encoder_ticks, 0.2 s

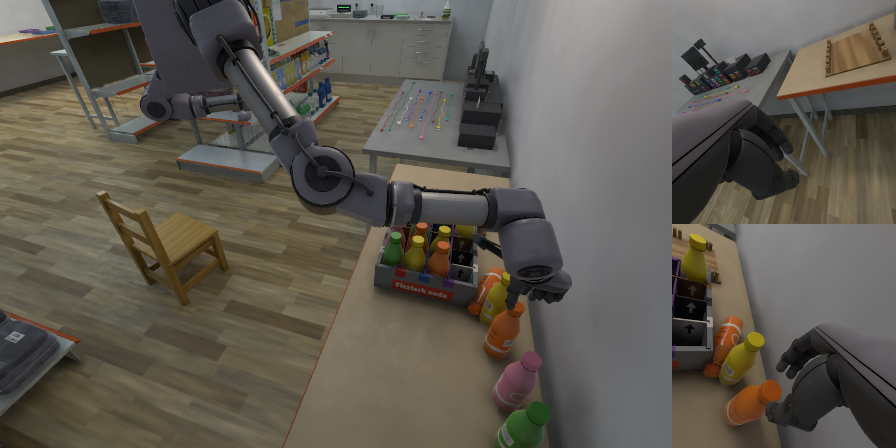R joints 17 49 59 70 -56 -42, 484 -643 971, 0 0 -100, 98 18 0, 39, tips 15 20 124, 23 74 125, 5 74 125, -11 40 66, -27 38 59. L joints -42 12 135 10 -52 8, 267 276 965, 5 -11 -99, -100 3 -5, 20, tips 15 -29 124, 22 -64 125, 5 -65 125, -11 -41 66, -27 -38 60. Torso joints 618. Base. Camera 1 -901 1496, 27 74 -62, 93 -36 -2
2244,2608,2715,2845,1409,1575,39,15,20,124,23,74,125,5,74,125,-11,40,66,-27,38,59,1572,2184,3584,2159,1454,2141,20,15,-29,124,22,-64,125,5,-65,125,-11,-41,66,-27,-38,60,618,0,0,2048

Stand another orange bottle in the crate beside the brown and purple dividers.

2259,2593,2684,2840,1416,1550,37,15,21,124,23,72,125,5,72,125,-11,40,66,-27,38,59,1572,2184,3584,2159,1454,2141,21,15,-29,124,22,-65,125,5,-65,125,-11,-41,66,-27,-38,60,618,0,0,2048
